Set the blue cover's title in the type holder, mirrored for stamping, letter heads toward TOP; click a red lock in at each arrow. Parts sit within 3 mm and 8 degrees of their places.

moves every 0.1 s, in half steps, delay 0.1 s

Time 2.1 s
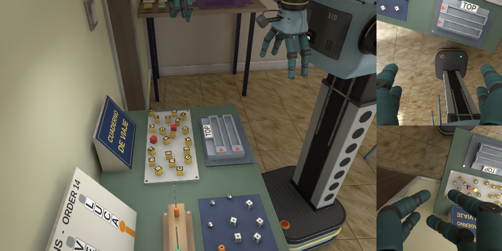C539 R491570485500600500533500406023t519480631i519520631m481487620r481463631e544530539 L559579414500600500467500594112t519566631i519434631m481434631r481566631e617538366

Rm500497495
R503502503m500497495
R499508513m500497495 L505504498
R493518527500502500500m500497495 L508510492
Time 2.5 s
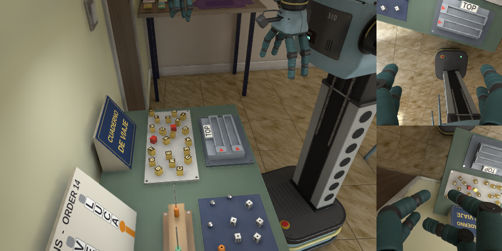C539 R491571485500600500533500406023t519480631i519520631m481484614r481463631e544530539 L559579414500600500467500594112t519566631i519434631m481434631r481566631e617538366

R486534557500504500500m500498495 L513524484
R482550584500506500500m500498495 L519536476
R478562604500508500500m500498495 L521544470
R477566610500508500500m500499495e497542579 L524546469
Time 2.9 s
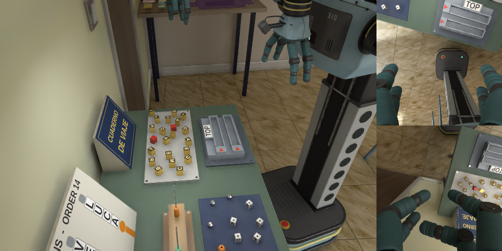C539 R488577495500600500531500405023t519480631i519520631m481481608r481463631e544533550 L561583410500600500467500594112t519566631i519434631m481434631r481566631e621542362

R474566611500508500500m500499495e498546575 L522546468
R475566609500508500500m500499495e497554573 L523546466
R475566609502510501500m500499495e502554566 L523548466
R475566609502510501500m500499495 L523548466
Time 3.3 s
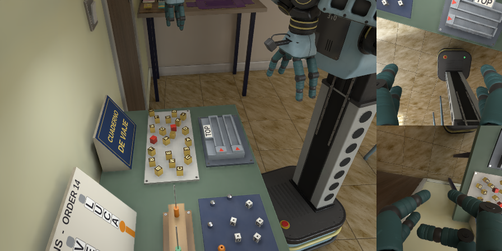C539 R483589515500600499526499403023t519480631i519520631m481480602r481463631e544542563 L565591404500600500467500594112t519566631i519434631m481434631r481566631e626548359

R475564609502508501500m500499495 L523546466
R478560602502508501500m500499495e507548544 L522542468
R484548578m500499495 L516534477
R491530553500504500500m500500495 L511522485
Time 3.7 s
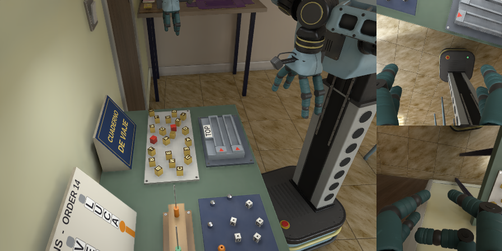C539 R479600533500600500521500402023t519480631i519520631m481479597r481463631e545550572 L568600399500600500467500594112t519566631i519434631m481434631r481566631e632554356

R496514524m500500495 L506510492
R501504509m500500495
Rm500500495
Rm500500495
